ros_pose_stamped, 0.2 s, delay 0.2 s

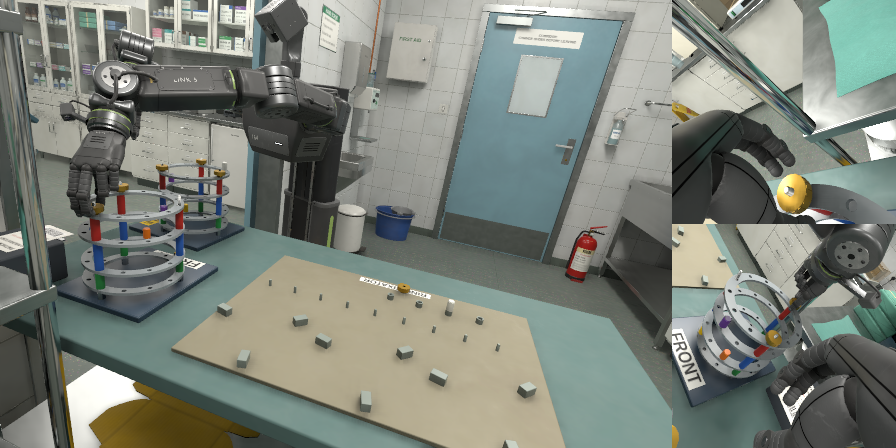R 558 54 259, 0 0 -100, 62 78 0, 30, tips 13 18 105, 20 61 105, 5 61 105, -8 34 55, -18 33 50. L 724 295 184, 0 0 -100, -64 -77 0, 40, tips 12 -13 104, 20 -65 105, 5 -66 105, -8 -34 56, -18 -32 50. Base. Camera 926 946 400, -74 -58 -33, -65 75 13
right_pose: {position: {x: 0.5578, y: 0.0540, z: 0.2593}, orientation: {x: 0.331, y: 0.944, z: -0.002, w: 0.000}}
right_gripper: {position: 0.0296}
right_thumb: {thumb_x: 0.0128, thumb_y: 0.0185, thumb_z: 0.1049}
right_index: {index_x: 0.0203, index_y: 0.0606, index_z: 0.1052}
right_middle: {middle_x: 0.0049, middle_y: 0.0607, middle_z: 0.1054}
right_ring: {ring_x: -0.0083, ring_y: 0.0340, ring_z: 0.0552}
right_little: {little_x: -0.0175, little_y: 0.0325, little_z: 0.0496}
left_pose: {position: {x: 0.7236, y: 0.2946, z: 0.1838}, orientation: {x: 0.940, y: -0.342, z: 0.001, w: 0.000}}
left_gripper: {position: 0.0403}
left_thumb: {thumb_x: 0.0117, thumb_y: -0.0125, thumb_z: 0.1044}
left_index: {index_x: 0.0200, index_y: -0.0652, index_z: 0.1052}
left_middle: {middle_x: 0.0050, middle_y: -0.0656, middle_z: 0.1051}
left_ring: {ring_x: -0.0082, ring_y: -0.0335, ring_z: 0.0556}
left_little: {little_x: -0.0180, little_y: -0.0324, little_z: 0.0502}
base: {forward: 0.0000, left: 0.0000, turn_left: 0.000}

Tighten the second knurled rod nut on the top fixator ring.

right_pose: {position: {x: 0.5578, y: 0.0534, z: 0.2593}, orientation: {x: 0.330, y: 0.944, z: -0.002, w: 0.000}}
right_gripper: {position: 0.0297}
right_thumb: {thumb_x: 0.0129, thumb_y: 0.0184, thumb_z: 0.1050}
right_index: {index_x: 0.0203, index_y: 0.0602, index_z: 0.1052}
right_middle: {middle_x: 0.0049, middle_y: 0.0608, middle_z: 0.1054}
right_ring: {ring_x: -0.0084, ring_y: 0.0340, ring_z: 0.0545}
right_little: {little_x: -0.0172, little_y: 0.0326, little_z: 0.0496}
left_pose: {position: {x: 0.7227, y: 0.2934, z: 0.1835}, orientation: {x: 0.954, y: -0.300, z: 0.001, w: -0.001}}
left_gripper: {position: 0.0405}
left_thumb: {thumb_x: 0.0123, thumb_y: -0.0124, thumb_z: 0.1044}
left_middle: {middle_x: 0.0050, middle_y: -0.0657, middle_z: 0.1051}
left_little: {little_x: -0.0178, little_y: -0.0324, little_z: 0.0502}
base: {forward: 0.0001, left: 0.0000, turn_left: -0.001}
